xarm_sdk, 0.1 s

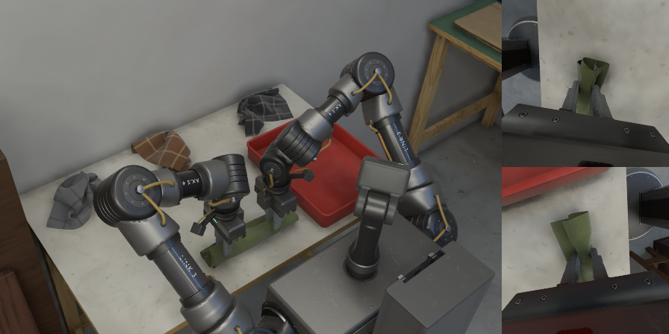R 367 -49 43, 0 0 -100, -100 5 0, 21. L 374 99 46, 1 0 -100, 100 -5 1, 24. Base. Camera -388 659 1212, 56 -46 -69, -61 -79 3
right.set_servo_cartesian([366.8, -48.7, 43.5, 179.7, 0.1, -93.0])
right.set_gripper_position(160)
left.set_servo_cartesian([373.6, 99.5, 46.0, 179.5, 0.0, 87.0])
left.set_gripper_position(183)
base.move(0.0, 0.0, 0.0)

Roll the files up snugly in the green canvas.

right.set_servo_cartesian([371.3, -48.5, 44.3, 179.8, 0.1, -93.0])
right.set_gripper_position(138)
left.set_servo_cartesian([376.9, 99.1, 45.9, 179.5, -0.1, 87.0])
left.set_gripper_position(162)
base.move(0.1, 0.0, 0.0)
